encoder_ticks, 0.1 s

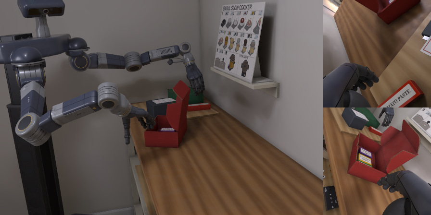R joints 55 64 -56 72 95 -88 -61, 536 -266 986, 6 17 -98, 34 93 18, 96, tips 15 -12 123, 21 105 124, 4 106 125, -13 107 122, -28 104 102. L joints 37 84 -54 22 82 -85 -91, 654 418 988, 14 22 -97, -37 92 15, 79, tips 15 0 125, 21 -94 126, 4 -93 126, -13 -94 122, -27 -93 108. Torso joints 579. Base. Camera 933 -1383 1421, -25 93 -28, 97 24 -6
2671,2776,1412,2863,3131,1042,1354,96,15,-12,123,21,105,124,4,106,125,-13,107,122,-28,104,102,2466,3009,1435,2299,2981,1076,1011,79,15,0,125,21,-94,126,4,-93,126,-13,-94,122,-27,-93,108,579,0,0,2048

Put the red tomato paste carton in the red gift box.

2671,2776,1412,2863,3131,1042,1354,96,15,-11,123,21,106,124,4,107,125,-13,107,122,-28,104,102,2447,2977,1441,2254,2969,1118,973,58,15,-11,125,21,-84,126,4,-82,126,-13,-84,122,-28,-87,110,579,0,0,2048
